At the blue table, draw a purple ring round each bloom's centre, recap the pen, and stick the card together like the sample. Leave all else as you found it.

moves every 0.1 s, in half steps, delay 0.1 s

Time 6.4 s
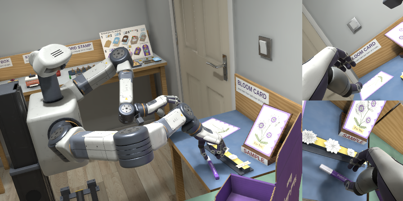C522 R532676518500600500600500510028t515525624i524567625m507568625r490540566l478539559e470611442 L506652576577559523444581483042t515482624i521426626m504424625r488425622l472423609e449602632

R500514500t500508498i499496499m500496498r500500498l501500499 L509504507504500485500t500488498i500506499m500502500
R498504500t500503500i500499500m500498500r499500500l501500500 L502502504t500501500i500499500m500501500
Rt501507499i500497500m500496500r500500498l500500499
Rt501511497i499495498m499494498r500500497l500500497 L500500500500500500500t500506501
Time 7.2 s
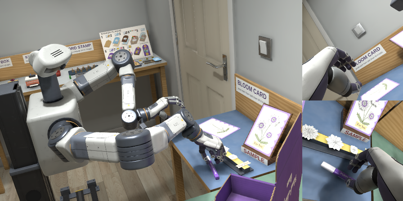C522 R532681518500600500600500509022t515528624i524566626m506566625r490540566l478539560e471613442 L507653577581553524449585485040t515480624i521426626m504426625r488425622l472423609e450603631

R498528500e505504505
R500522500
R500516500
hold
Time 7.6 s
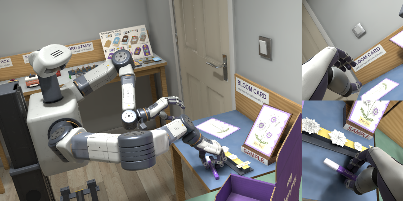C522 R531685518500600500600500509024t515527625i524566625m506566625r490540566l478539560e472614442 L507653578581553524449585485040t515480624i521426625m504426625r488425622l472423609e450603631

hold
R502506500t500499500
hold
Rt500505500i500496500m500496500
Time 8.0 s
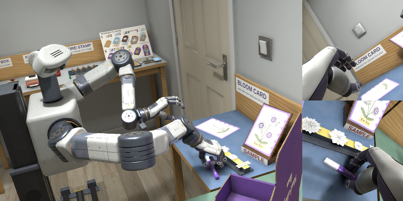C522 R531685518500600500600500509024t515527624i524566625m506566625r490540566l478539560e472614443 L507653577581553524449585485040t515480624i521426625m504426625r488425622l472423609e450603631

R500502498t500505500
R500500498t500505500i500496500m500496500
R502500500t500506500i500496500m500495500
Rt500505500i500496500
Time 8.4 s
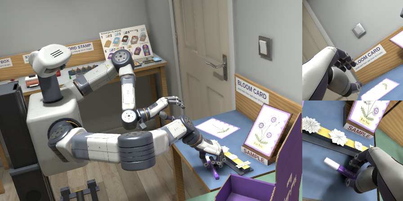C522 R531685517500600500600500509015t515532625i524561625m506561625r490540566l478539560e472614442 L507653577581553524449585485040t515480624i521426625m504426625r488425622l472423609e450603631

Rt500505500i500495500m500495500
Rt500502499i500499500m500499500
Rt501509497i499497499m500497498r500500499l501500499
R500500500t501516495i498495498m500494497r500500497l501500497
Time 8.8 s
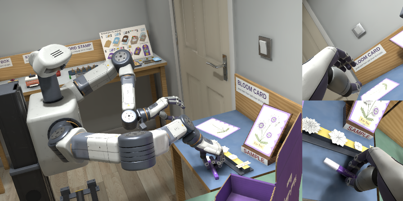C522 R531685518500600500600500509012t515533625i524560626m506560626r490540566l479539559e472614442 L507653577581553524449585485040t515480624i521426625m504426625r488425622l472423609e450603631

R500498500t502519493i498492497m499492496
R500492500t502518494m499491496r500500497l501500497
R500484500r500500497l501500497 L502500496
R500472502500500502500i499491497 L503500494
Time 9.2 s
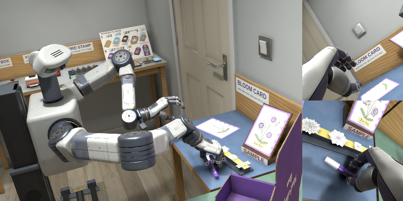C522 R531684518500600500600500509010t515535624i523560625m506559625r490540562l479539556e471614442 L508653577581553524449585485040t515480624i521426625m504426625r488425622l472423609e450603631

R499458508499500506500r500500497l500500498 L503500490
R499450522497496510500 L504500485
R495450543496494519500r500501497l500501498e519464540 L504500485
R493454561495490527500e529460559 L505502487
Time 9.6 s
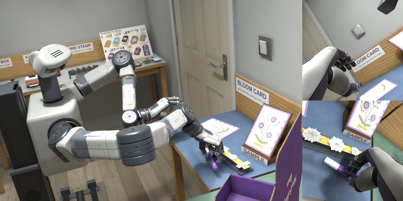C522 R530674522492600498599508511010t515535624i524560625m506559625r490540559l479539553e473609446 L508653574581553524449585485040t515480624i521426625m504426625r488425622l472423609e451604629

R490458570494488531500e532464569 L505502487
R490462570494490531500t501517494r500501499l500501499e533472575 L505500487
R490462570494490531500e531478579 L504500485
R490462570494488531500e530484583 L504500485
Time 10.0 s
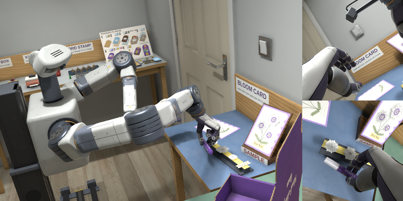C522 R528665536471595492594530518010t515535624i524560625m506559625r490541557l479541552e480602462 L509653572581553524449585485040t515480624i521426625m504426625r488425622l472423609e452604626

R490464570496488531500r499501499l500501499e526488584 L504500485
R490464568495490529500 L505498487
R490470555497492525500 L503500490
R492480539496494519500 L501500492
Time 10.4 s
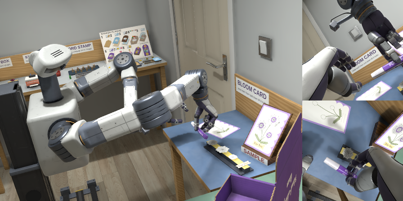C522 R525658550452587486584550524010t515535624i524560625m506559625r490542556l478542551e485601479 L510653569581553524449585485040t515480624i521426625m504426625r488425622l472423609e453605624

R496490519
hold
hold
hold
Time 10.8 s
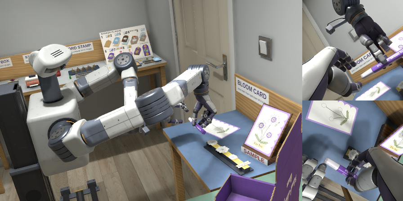C522 R524656552449585485581553524010t515535624i524560625m506559625r490542556l478542551e485601482 L510653568581553524449585485040t515480624i521426625m504426625r488425622l472423609e453605623

L502502500t500499500i500502500m500501500r500501500
Rt502520493i498490496m500489495r500501499 L511508493t500495500i500505500m500505500r500505500l500504500
Ri498489496 L522514485498500498500i500505500r500505500
Rt502521492 L528516485t500495500i500505500m500505500r500505500l500504500
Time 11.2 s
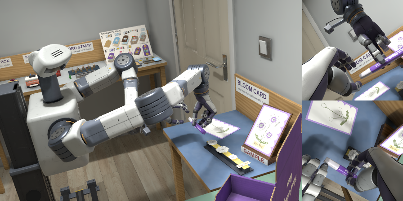C522 R524656552449585485581553524010t515535624i523559625m507559625r490543556l478542551e485601482 L513654567581553524449585484032t515477624i521430626m504430625r488429622l472426609e454607622

L529516487t500496500i500506500m500505500r500505500l500505500
L523512491t500496500i500505500m500505500r500505500e507526495
L516508496t500496500i500506500m500505500r500505500l500505500e505524507
L508504501t500496500i500506500m500505500r500505500l500505500e503516506
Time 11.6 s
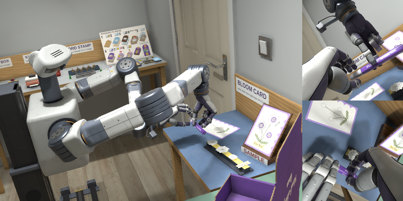C522 R524657552449585485581553524010t515535624i523559625m507559625r490543556l478542551e485601482 L518657565582553524450585484021t515472624i521436626m504436625r488435622l472431609e455612621

Lt500496500i500506500m500505500r500505500l500506500
L500500500t500496500i500506500m500505500r500505500l500506500
Lt500495500i500506500m500505500r500505500l500506500
Lt499500500i500501500m500505500r500505500l500506500
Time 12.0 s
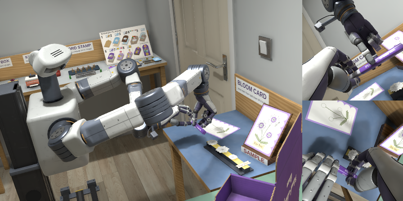C522 R524657552449585485581553524010t515535624i523559625m507559625r490543556l478542551e485601482 L518657565582553524450585484012t515469625i521442626m504442625r488441622l472439610e455612621

Lm500505500r500505500l500506500
Lt500490497i500507498m500501499r500507500l501507500
Lt501481494i499511496m500502498
L500500502t502475491i499514495m500504497
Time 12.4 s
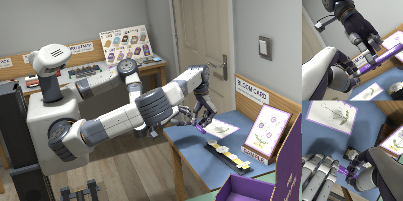C522 R524657552449585485581553524010t515535624i523559625m507559625r490543556l478542551e485601482 L518657565582553524450585484010t515468624i521443626m504443625r488448622l473447610e455612621

L499500506t502477492
L497500510m500506497
L496500515t502479492i499515494
R502500498500500500500 L494500521
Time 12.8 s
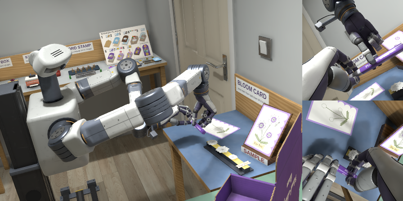C522 R524656553449585485581553524010t516535624i524559625m507559625r490543556l478542551e485601483 L517657566582553523450585484008t516466624i521443626m504443625r488450622l473448610e455612623

L493500527
L491500529
L490502533e490504535
L490502535e489520544
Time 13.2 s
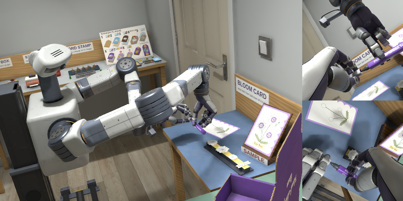C522 R524656552449585485581553524010t515535624i523559625m507559625r490543556l478542551e485601482 L516657573582553524450585484008t515466624i521443626m503442625r488450622l473448610e453612629

L490502531e489526544
L494500519e493518527
hold
hold
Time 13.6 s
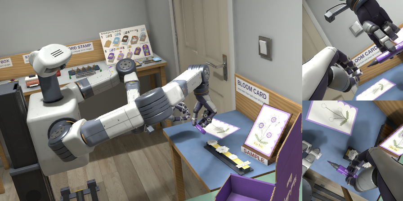C522 R524656552449585485581553524010t515535624i523559625m507559625r490543556l478542551e485601482 L514657577582553524450585484008t515466624i521443626m503442625r488450622l473448610e452616635

L500500500
R502500498t501520493i499490497m498489495 Lt502480493
R511500487495496493500t501519494i499491497 L495500511t502481493e495506513
R521500473490492485500t501518494 L490500519t502482494i499514495e491512525
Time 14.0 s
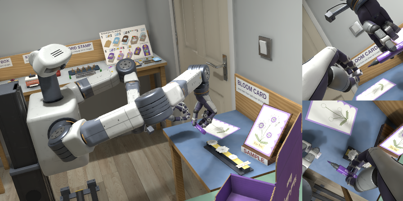C522 R525657551451586483582552524010t515534624i524559625m506559625r490543556l478542551e485600482 L514657578582553524450585484009t515466624i521443626m503442625r488450622l473448610e451616636

R530500460487490477500m500490496 L487500528e486518536
R537500451485488474500i498492497 L486500534e483512540
R540500445483486472500t502518494 L484500536t502482494e480502539
R540500445482486470500 L482500536e480496535
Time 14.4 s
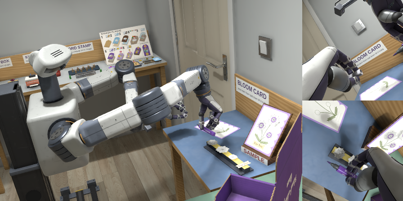C522 R533657541469590470588539527010t515534625i523559625m507559625r490543556l478542551e483598478 L511657584582553524450585484009t515467624i522444626m503443625r488450622l473448610e448618644

R540500445482486470500 L482500536e480494533
R540500447484486470500 L482500536e478494535
R538502447484486470500 L484500536e478494533
R538504445482486470500 L484500536e477494529
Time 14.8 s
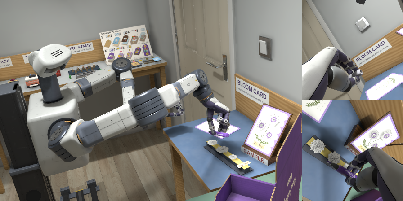C522 R542657529493590458592523532010t515534625i523559625m507559625r490543556l478542551e481597471 L507657592582553523450585484009t515467624i522444626m503443625r488450622l473448610e443617651

R540502445482486470500 L484500536e475492531
R540504445483486472500 L482500536
R540506445483486472500t501517494 L482500536t503483495m501505498
R538512447483486472500e495528458 L484500536
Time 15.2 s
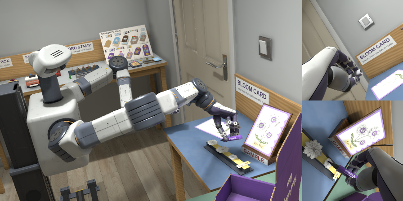C522 R552658517516583447591508540010t515534625i523559625m507559625r490543556l478542551e478598464 L504657600582553523450585484009t515467624i522444626m504443625r488450622l473448610e438616657

R529526458487488477500 L484500538
R519542474492492485500 L484500536
R509540489 L485502530e469516532
R502532498e506522497 L490500521e477520527
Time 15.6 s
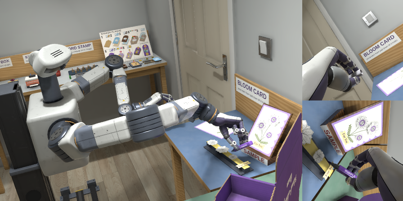C522 R557664510529577443589500545010t515534625i523559625m507559625r490543556l478542551e479604459 L500657607582553524450585484009t515467625i522444626m504443625r488450622l473448610e431617664

R500516500e506516497 L495500511e485512514
hold
hold
hold
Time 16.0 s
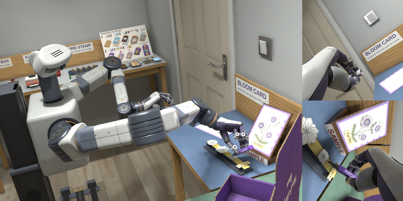C522 R557666510529577443589500545010t515534625i523559625m507559625r490543556l478542551e479606459 L500657608582553523450585484009t515467625i522444626m504443625r488450622l473448610e430618666

R504508500
R508514499
R510516499
R512512501 L500500500
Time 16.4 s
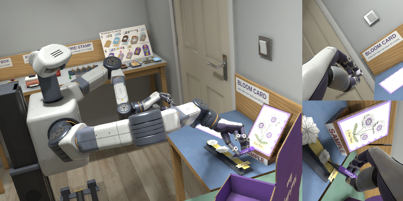C522 R558669510529577443589500545010t515534625i523559625m507559625r490543556l478542551e480607459 L500657608582553524450585484009t515467625i522444626m504443625r488450622l473448610e430618666

R513508505
R511502511 Lt504482494
R506500515
R502500516
